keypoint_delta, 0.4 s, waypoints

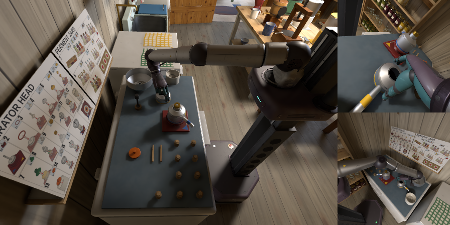R -5 748 771, 6 99 -11, 43 -12 -90, 96, tips 15 -13 123, 23 106 124, 6 106 125, -10 40 66, -21 39 60. Base. Camera 801, 3 77 64, 100 -4 0

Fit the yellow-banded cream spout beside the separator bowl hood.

R500510500503500497497500503t499500500i500499501m500500501r500500500l500500500 B500499500
